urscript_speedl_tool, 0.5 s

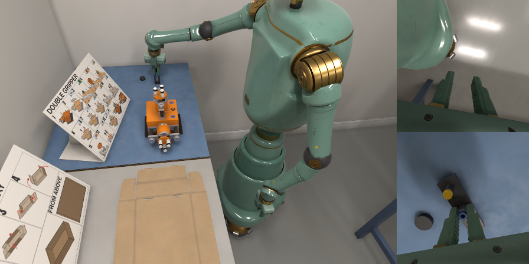R -218 798 1258, 0 100 0, 99 0 -13, 14. L 352 1155 584, 0 100 0, 14 0 -99, 30. Base. Camera 1638, 2 71 70, 100 -3 0

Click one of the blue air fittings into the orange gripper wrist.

speedl(in_tool([-0.032, 0.030, -0.097, 0.01, 0.00, -0.05]), a=5) # right
rq_move(255) # right
speedl(in_tool([0.000, 0.000, 0.000, 0.00, 0.00, 0.00]), a=5) # left
rq_move(187) # left
set_base([0.000, 0.000, 0.000])
